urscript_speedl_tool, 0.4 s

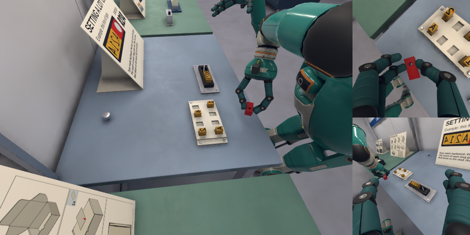R 221 265 779, -55 23 -80, -77 23 60, 126, tips 0 -75 146, 12 74 147, -12 74 147. L 240 411 389, -15 85 -51, -77 22 59, 21, tips 0 17 146, 12 -27 146, -12 -16 146. Base. Camera 495, 0 77 64, 100 0 0

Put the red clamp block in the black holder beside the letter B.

speedl(in_tool([0.000, 0.000, 0.000, 0.00, 0.00, 0.00]), a=5) # right
rq_move(0) # right
set_thumb([0.000, 0.000, 0.000]) # right
set_index([0.000, 0.000, 0.000]) # right
set_middle([0.000, 0.000, 0.000]) # right
speedl(in_tool([-0.030, 0.069, -0.037, -0.36, 0.16, 0.64]), a=5) # left
rq_move(244) # left
set_thumb([0.000, 0.000, 0.000]) # left
set_index([0.000, 0.000, 0.000]) # left
set_middle([0.000, 0.000, 0.000]) # left
set_base([0.000, 0.000, 0.000])
